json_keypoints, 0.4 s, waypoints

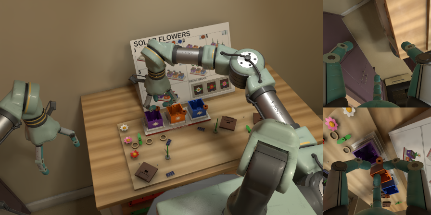R 580 0 105, 1 0 -100, 52 -85 1, 31, tips 0 -23 133, 20 11 132, -20 12 133. L 455 377 145, 0 0 -100, 12 -99 0, 122, tips 0 69 147, 60 -34 147, -60 -34 147. Base. Camera -115 177 847, 66 -18 -73, -29 -96 -3
{"right": {"points": [579.1, 0.4, 225.3, 566.9, 22.1, 105.2, 593.6, -21.3, 105.4], "thumb": [0.0, -23.4, 132.7], "index": [20.5, 11.4, 132.4], "middle": [-20.3, 11.7, 132.8]}, "left": {"points": [455.3, 377.0, 264.9, 463.7, 306.4, 144.9, 446.4, 447.7, 144.9], "thumb": [0.0, 69.2, 147.1], "index": [60.0, -34.5, 147.2], "middle": [-60.0, -34.4, 147.2]}, "base": [0.0, 0.0, 0.000]}

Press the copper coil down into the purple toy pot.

{"right": {"points": [578.5, -30.6, 235.6, 569.5, -7.6, 115.5, 589.4, -54.1, 115.8], "thumb": [0.0, -23.1, 132.6], "index": [20.0, 11.4, 132.6], "middle": [-19.7, 11.3, 132.7]}, "left": {"points": [487.9, 326.9, 258.5, 492.1, 255.0, 138.9, 484.2, 397.7, 138.2], "thumb": [0.0, 69.5, 147.1], "index": [60.4, -34.5, 147.1], "middle": [-60.3, -34.5, 147.1]}, "base": [0.1, -0.1, 0.000]}
